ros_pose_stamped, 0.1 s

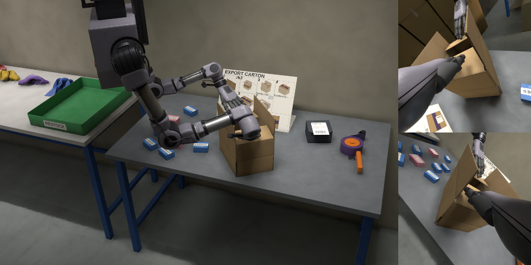R 482 -170 960, 1 4 -100, 26 97 4, 30, tips 55 104 74, 30 142 98, 5 156 98, -20 144 97, -44 119 89. L 475 175 963, 1 -3 -100, -46 89 -3, 31, tips 55 -104 74, 30 -143 97, 5 -156 99, -20 -145 97, -44 -122 85. Base. Camera 89 -1663 2043, 11 84 -54, 98 -17 -7
right_pose: {position: {x: 0.4817, y: -0.1704, z: 0.9599}, orientation: {x: 0.129, y: 0.991, z: 0.019, w: 0.004}}
right_gripper: {position: 0.0304}
right_thumb: {thumb_x: 0.0553, thumb_y: 0.1039, thumb_z: 0.0741}
right_index: {index_x: 0.0302, index_y: 0.1423, index_z: 0.0985}
right_middle: {middle_x: 0.0050, middle_y: 0.1563, middle_z: 0.0980}
right_ring: {ring_x: -0.0201, ring_y: 0.1443, ring_z: 0.0975}
right_little: {little_x: -0.0437, little_y: 0.1195, little_z: 0.0887}
left_pose: {position: {x: 0.4750, y: 0.1751, z: 0.9626}, orientation: {x: -0.237, y: 0.971, z: -0.016, w: 0.002}}
left_gripper: {position: 0.0310}
left_thumb: {thumb_x: 0.0554, thumb_y: -0.1037, thumb_z: 0.0741}
left_index: {index_x: 0.0303, index_y: -0.1434, index_z: 0.0966}
left_middle: {middle_x: 0.0050, middle_y: -0.1561, middle_z: 0.0988}
left_ring: {ring_x: -0.0201, ring_y: -0.1446, ring_z: 0.0970}
left_little: {little_x: -0.0442, little_y: -0.1217, little_z: 0.0850}
base: {forward: 0.0000, left: 0.0000, turn_left: 0.000}

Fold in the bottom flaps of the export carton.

right_pose: {position: {x: 0.4829, y: -0.1830, z: 0.9589}, orientation: {x: 0.130, y: 0.991, z: 0.010, w: 0.002}}
right_gripper: {position: 0.0295}
right_index: {index_x: 0.0302, index_y: 0.1438, index_z: 0.0970}
right_middle: {middle_x: 0.0050, middle_y: 0.1543, middle_z: 0.1010}
right_ring: {ring_x: -0.0200, ring_y: 0.1436, ring_z: 0.0979}
right_little: {little_x: -0.0447, little_y: 0.1216, little_z: 0.0856}
left_pose: {position: {x: 0.4947, y: 0.1782, z: 0.9916}, orientation: {x: -0.151, y: 0.988, z: -0.018, w: 0.005}}
left_gripper: {position: 0.0299}
left_index: {index_x: 0.0306, index_y: -0.1438, index_z: 0.0962}
left_middle: {middle_x: 0.0050, middle_y: -0.1535, middle_z: 0.1022}
left_little: {little_x: -0.0444, little_y: -0.1216, little_z: 0.0850}
base: {forward: -0.0001, left: 0.0001, turn_left: 0.000}
